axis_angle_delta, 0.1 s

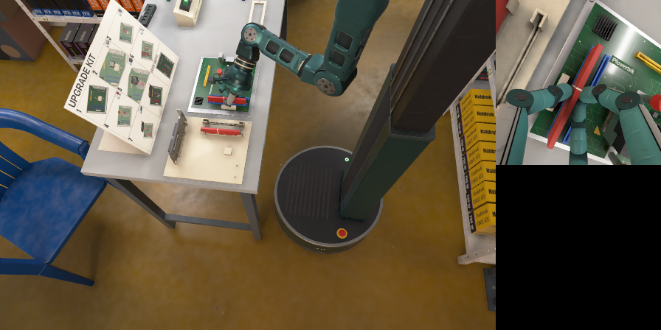R 425 -50 39, 42 2 -91, 3 -100 -1, 9, tips 0 -18 152, 9 5 149, -9 5 149. Base. Camera 158 593 968, 15 -39 -91, -98 -18 -9

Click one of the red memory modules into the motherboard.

position: 0.0 0.1 0.0; gripper: 1.4; thumb: 0.0 -0.1 0.0; index: 0.2 0.2 0.0; middle: -0.2 0.2 0.0
base: 0.0 0.0 0.0
